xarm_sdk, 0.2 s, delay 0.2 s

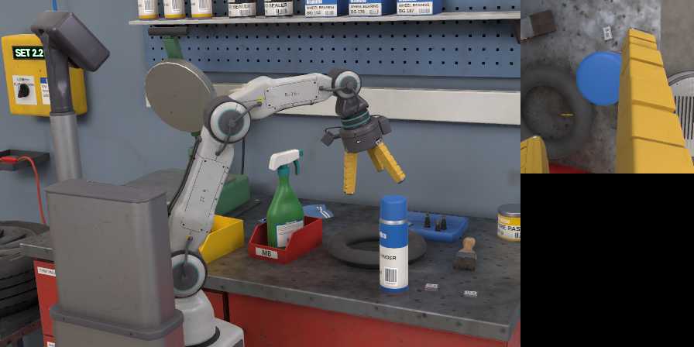R 369 -339 1162, 21 -23 -95, -96 -23 -16, 101. Camera -1217 -929 1630, 84 47 -25, 48 -88 -5
arm.set_servo_cartesian([369.0, -338.7, 1162.1, -170.5, -15.8, -79.1])
arm.set_gripper_position(850)

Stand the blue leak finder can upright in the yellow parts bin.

arm.set_servo_cartesian([369.5, -346.3, 1152.3, -170.5, -15.7, -79.8])
